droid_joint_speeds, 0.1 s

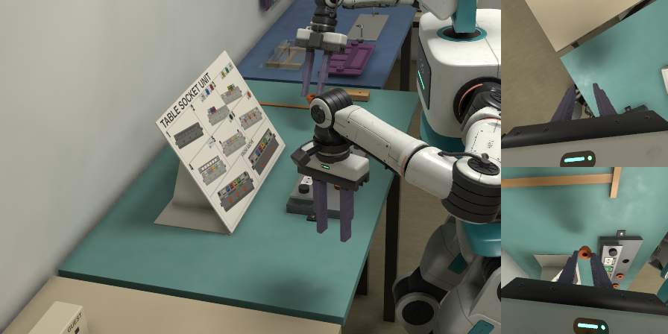R joints 98 90 -89 118 -71 77 -38, 389 -329 112, 19 39 -90, -90 43 -1, 31. L joints 111 76 -97 124 -78 98 -77, 349 330 122, 0 0 -100, 82 -57 0, 43. Torso joints 328. Base. Camera 375 1555 965, 9 -87 -49, -100 -7 -7

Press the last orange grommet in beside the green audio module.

[-0.07, -0.25, 0.09, 0.44, 0.26, 0.17, -0.62, 0.84, 0.00, 0.00, 0.00, 0.00, 0.00, 0.00, 0.00, 0.67, 0.002, 0.000, 0.000, 0.00]
